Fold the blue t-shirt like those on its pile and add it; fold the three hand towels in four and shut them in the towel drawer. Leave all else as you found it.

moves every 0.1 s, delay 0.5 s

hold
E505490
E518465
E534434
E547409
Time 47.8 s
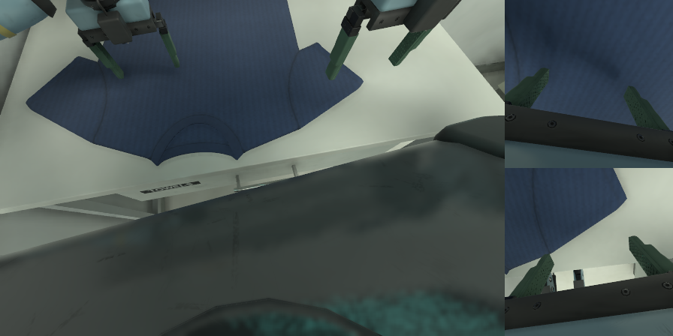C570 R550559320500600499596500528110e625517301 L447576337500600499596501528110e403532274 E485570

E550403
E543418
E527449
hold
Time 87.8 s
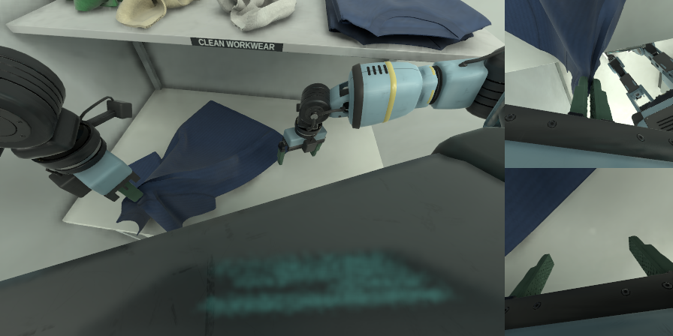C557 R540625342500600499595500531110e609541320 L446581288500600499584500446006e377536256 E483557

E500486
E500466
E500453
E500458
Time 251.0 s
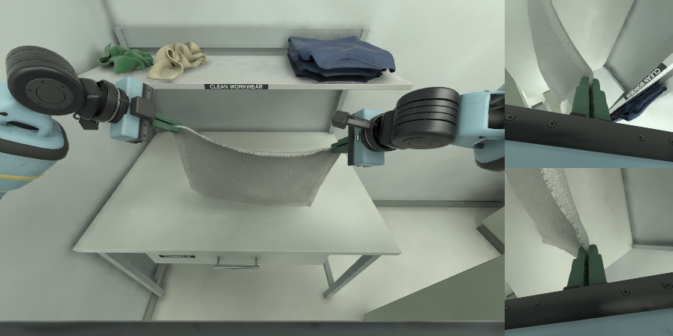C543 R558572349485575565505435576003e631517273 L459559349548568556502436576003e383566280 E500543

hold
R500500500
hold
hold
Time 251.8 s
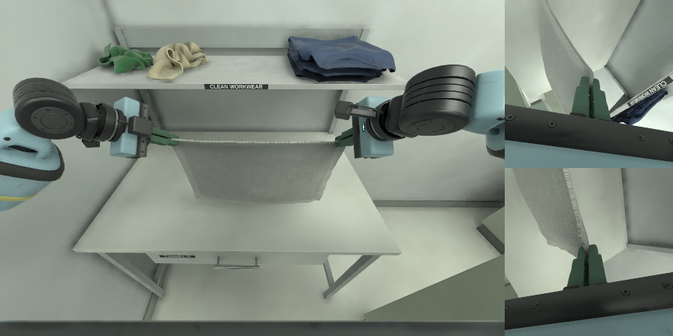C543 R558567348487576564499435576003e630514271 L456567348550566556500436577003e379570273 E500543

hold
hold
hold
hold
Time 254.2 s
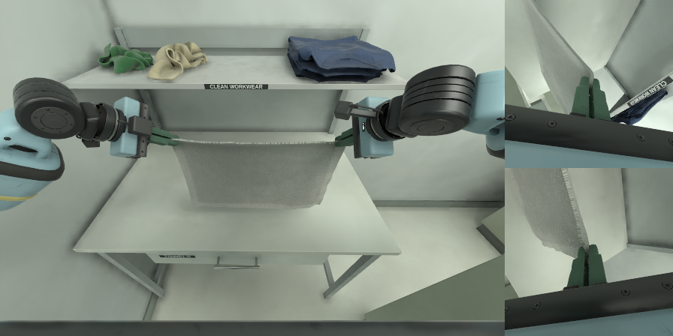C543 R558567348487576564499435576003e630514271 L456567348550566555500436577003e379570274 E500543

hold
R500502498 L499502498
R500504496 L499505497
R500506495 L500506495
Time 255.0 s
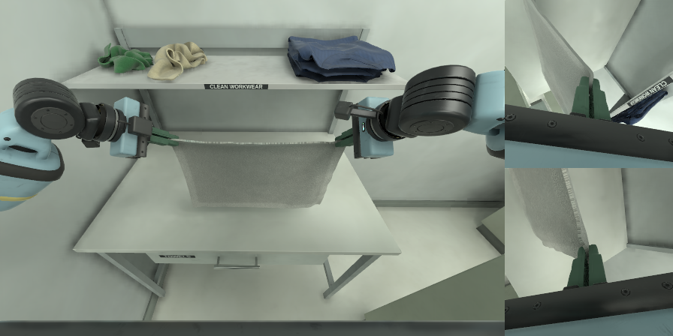C543 R558567348487576564499435576003e631514271 L455567347550566555500436577003e378570273 E500543

R500514497 L500513498
R501515500 L500515500
R501516504 L500516503501499500500
R500517508 L500517507
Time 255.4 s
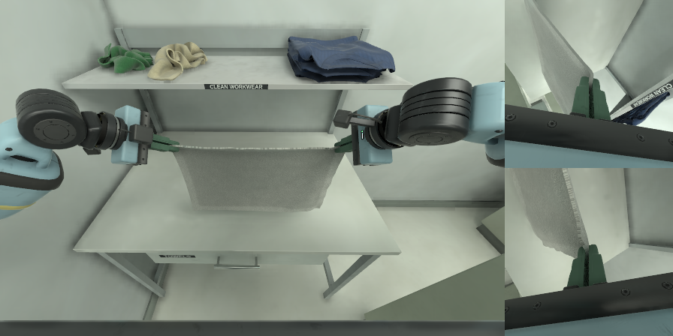C543 R558571346488576564500436577003e631515272 L456571345550566556500436577003e377572270 E500543

R500517510 L500517511
R500516512 L499517513
R501516514 L499516514
R501515515e493504510 L500514515
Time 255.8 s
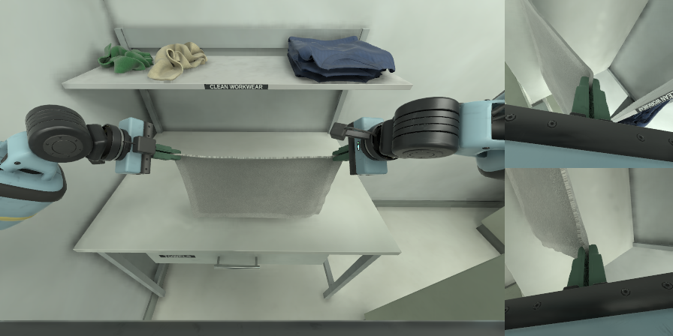C543 R558577345488576564500436577003e631518273 L455577344550566556499436577003e376575267 E500543

R501514517e491502511 L500514517
R501513519 L500514519
R500513519 L499513520
R501513520 L499513520
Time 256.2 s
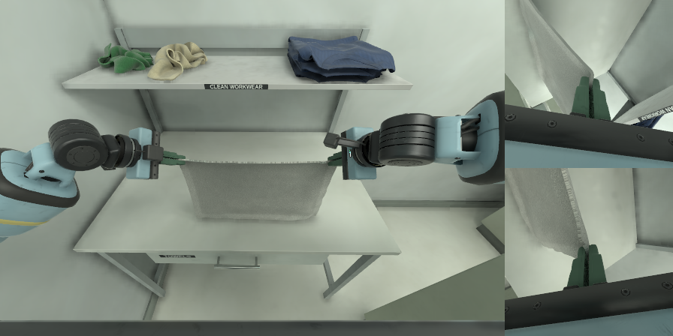C543 R558585350488576564500436577003e629521277 L455585349550566556499435576003e378578268 E500543

R501513520 L500513520
R501513519 L500514519
R500514518 L500514518
R501514517e495516509 L499513517
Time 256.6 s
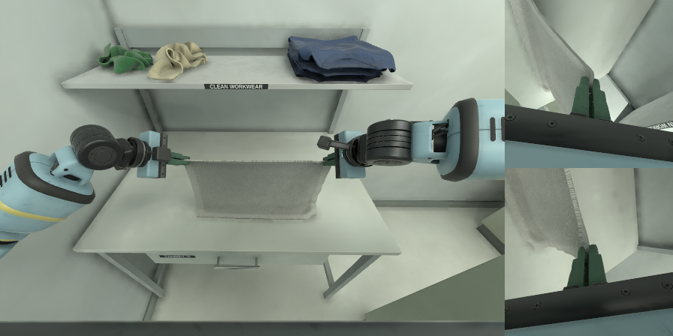C543 R558590356488576563500436577003e626522281 L455590356550566556499436576003e381580270 E500543

R501513516e494515509 L499513516
R502514516e492510509 L500513516
R501513515e492509509 L500513515
R501512514500500499500 L499512514
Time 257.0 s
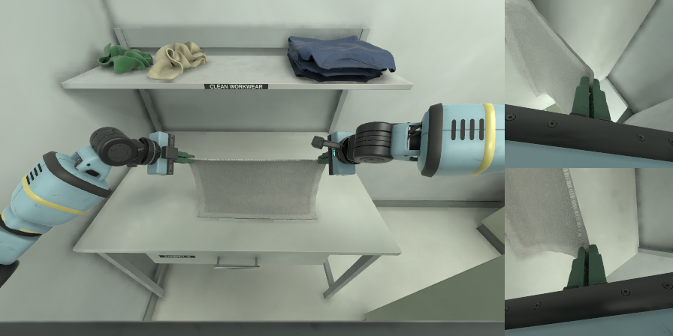C543 R558597366487576563500436577003e621527287 L455597365550566556499436576003e387584274 E500543

R501511513 L499511513
R500509512 L499509513
R501511511 L500510511
R501509510 L500509510
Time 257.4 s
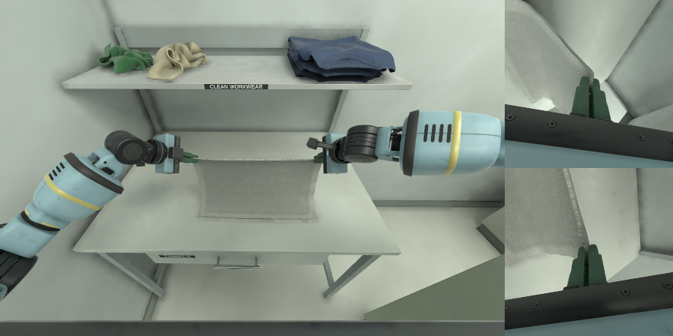C543 R558603373487576564500436577003e619531290 L455602372550566556499435576003e390585277 E500543

R500508509 L500508509
R500506508 L499507508
R501505506 L499506506
R501505505 L500504505
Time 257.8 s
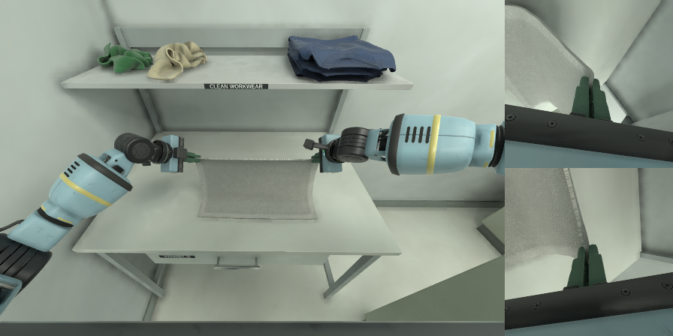C543 R558608379488576563500436577003e615535294 L455608378550566556499435576003e395586280 E500543

R501504504 L500503504
hold
hold
hold
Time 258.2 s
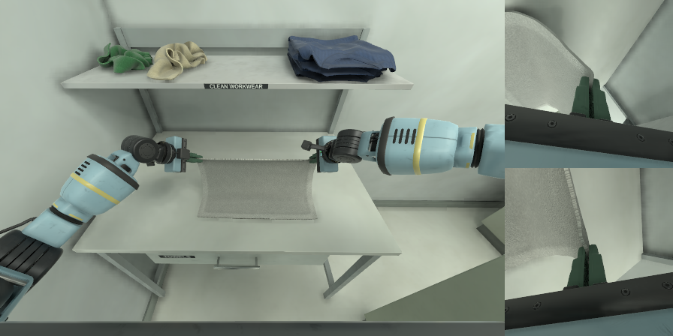C543 R558611382487576563500436577003e613537295 L455611382550566556499435576003e397587281 E500543

hold
hold
hold
hold
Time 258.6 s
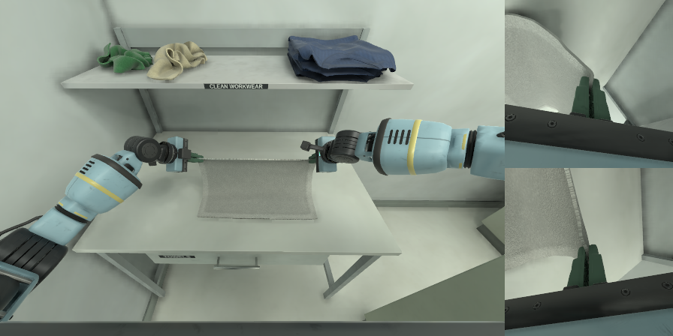C543 R558613384487576564500436577003e612538296 L455612383550566556499435576003e398587282 E500543

R500500500 L499500500
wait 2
R501501499 L500501499
R501502497 L500502497500499501500
R502503495 L501503495
R502504493 L501504493
R501505492501500500500 L501505492500499501500
R501506491 L501505491
R502507490 L502506490501499501500
R503508489501500499500 L502508489501499502500e494502492
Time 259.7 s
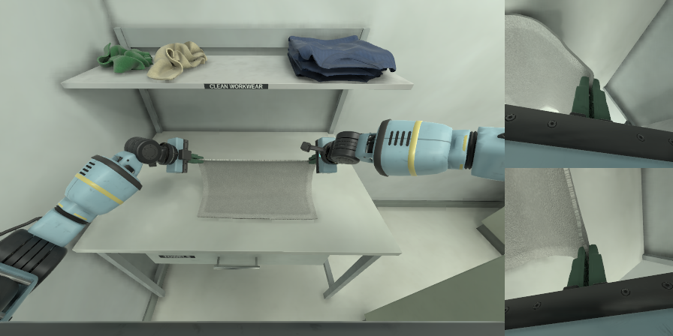C543 R558613383487576564500436577003e613538296 L456613382549566557499435576003e398588281 E500543

R503508488 L501509488501498502500
R503509488501500500500 L501509488501498502500
R502512487501500500500 L502511487
R502511487 L502511487501498502500
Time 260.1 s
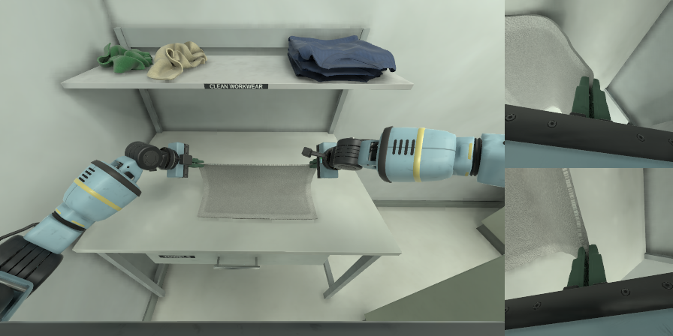C543 R559616379487576564500435576003e616540294 L456616378548567558499435576003e396589278 E500543

R502512486501500500500 L501512487
R501513486e506507495 L500513486501499501500
R501513486501500499500e505507496 L500513486
R502513487501500499500e505509495 L500513487
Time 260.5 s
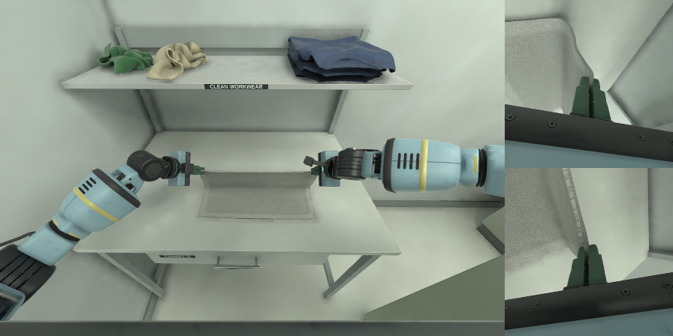C543 R560620375487575565500434575003e618542292 L457620374545567559500434575003e394591276 E500543

R502515486501500500500e505511495 L500514488501499500500
R501514487501500500500 L501514488
R501516487501500499500 L500516488501500501500
R501514488 L500514489
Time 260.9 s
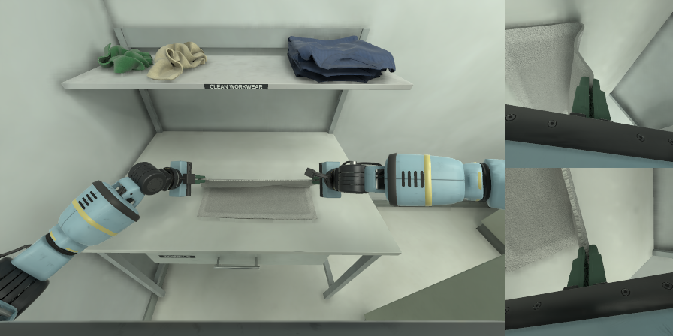C543 R560626368487573567500433574003e622547290 L458626367542567561500433574003e392595270 E500543

R500515488501500500500 L500515489501500500500
R500514489 L499515489
R501514490501500500500 L499514490501500500500
R501514490 L500513491
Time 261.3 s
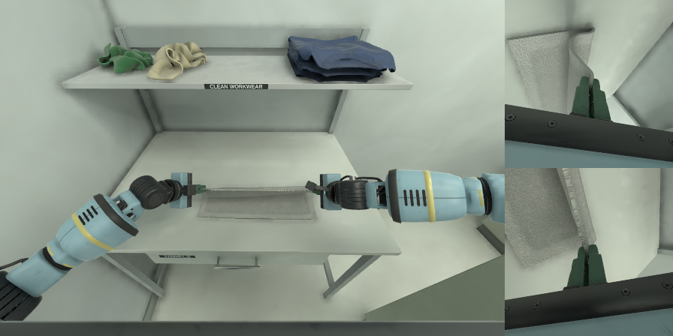C543 R561632362488572568499432573003e624552287 L458632361542566562500432573003e390598265 E500543

R500513491501500499500 L499513492501499500500e498503493
R500512492 L499512493
R499511493501500500500 L499511494
R500509494 L499510495501500500500
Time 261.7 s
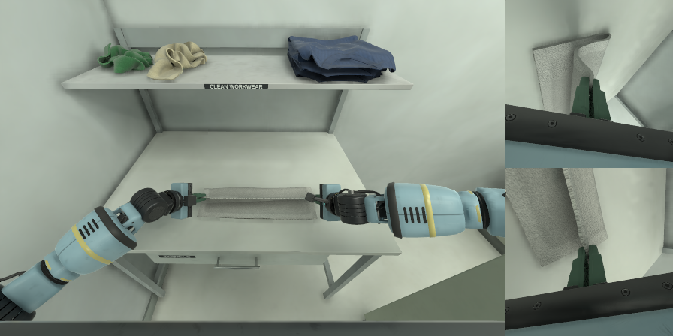C543 R561639357487572569500431572003e625557286 L458639356542566563500431572003e390600260 E500543

R500508495 L498509496
R500508495 L498507496
R500506497 L499505498
R500505498 L499505498
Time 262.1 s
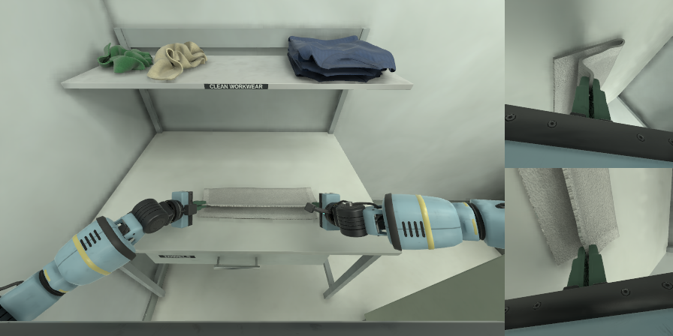C543 R561644353487571570499430571003e625562284 L458644353542565563499430572003e389602257 E500543

hold
hold
hold
R501499498 L500499498
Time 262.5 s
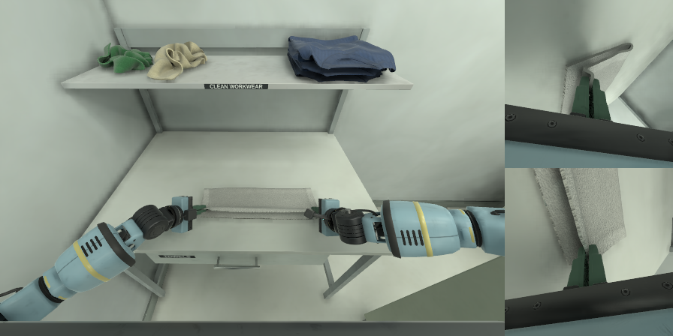C543 R561647351487570570500430571003e625564283 L458647351542565564500430571003e389603255 E500543

R501498496501501500519 L500499497500500500519
L499499498
R499500499500500500500 L500499499
hold
hold
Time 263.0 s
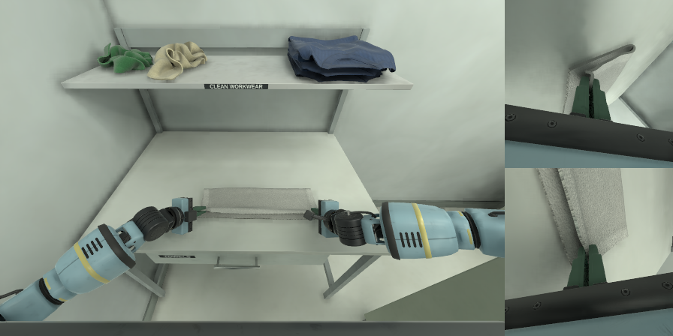C543 R560648351487571570500430571003e625564283 L458648351542565564500430571003e389603254 E500543

hold
R500498497e500496501 L499498498
R500496494 L497497495
R501493492 L495494493
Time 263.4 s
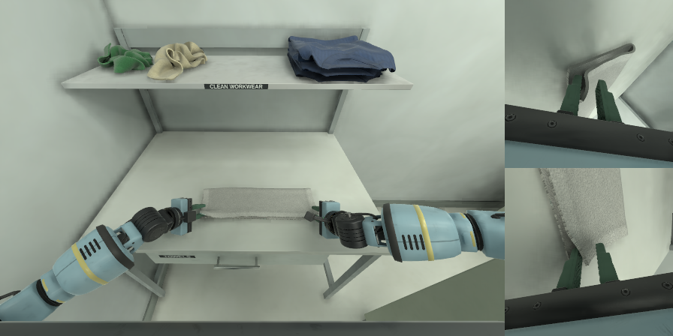C543 R561648350488570570500429571022e626565283 L457647350542565564500430571022e389603254 E500543

R502492491 L495492491
R501488492 L495489492
R501486493 L496487494
R501485495 L497485496
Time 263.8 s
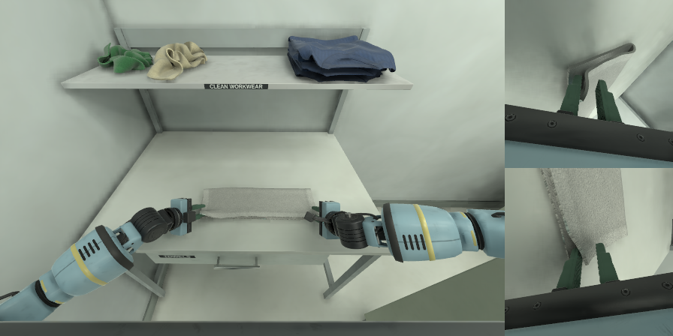C543 R561647348488570570500429571022e626564283 L457647349542565564500430571022e388602253 E500543

R500484496 L498485496
R500484498 L498485497
R501486499 L499485499
R500489499 L500488500
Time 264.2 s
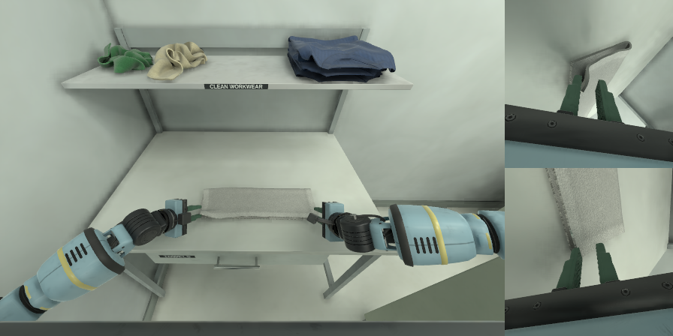C543 R561643345488570570500429571022e628562281 L455643346542565564500430571022e385601251 E500543

R499492499 L500492500
R500496500 L500496500
hold
L500500500
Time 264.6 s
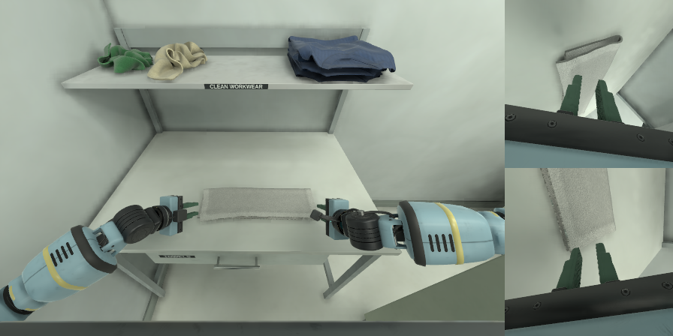C543 R562636344488570570500429571022e631558279 L454636345542565564500430571022e383598250 E500543

hold
hold
R498500501499501501500
R496500502499503502503
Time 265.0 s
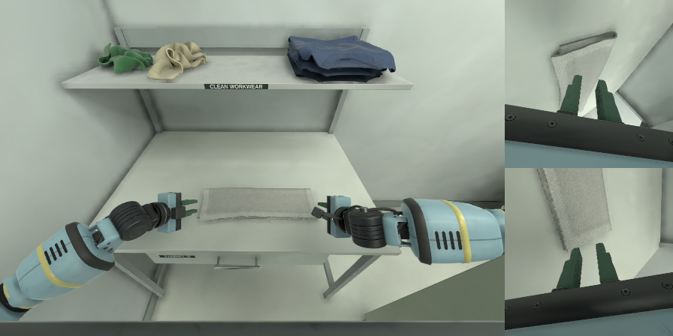C543 R562633343488570570500429571022e632557278 L454633345542565564500430571022e382597250 E500543

R495500503498505502500e493498508
R493501503497505502505
R491500504496506503500
R491502503496508504503
R490501505496509505500
R488501505495510505503
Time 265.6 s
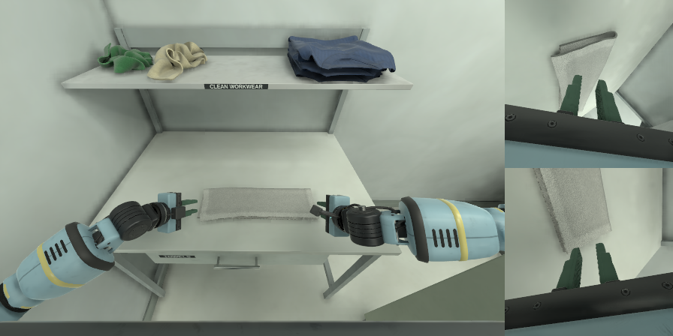C543 R561633344489571570504430572025e631557279 L454633345542565564500430571022e382597251 E500543

R487501505494511505500
R486502506494512506504
R485502506493512506500
R484503506493513506505
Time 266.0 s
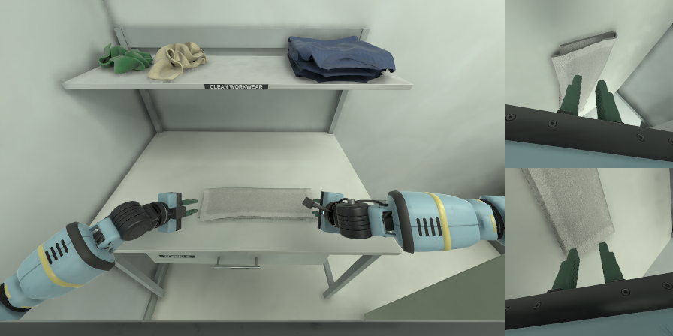C543 R556634346493575566517436575030e626557285 L454633345542565564500430571022e382597251 E500543

R483503508493514507500e480502515
R482503507493514507504
R481502507493514507500
R481503507492515508504
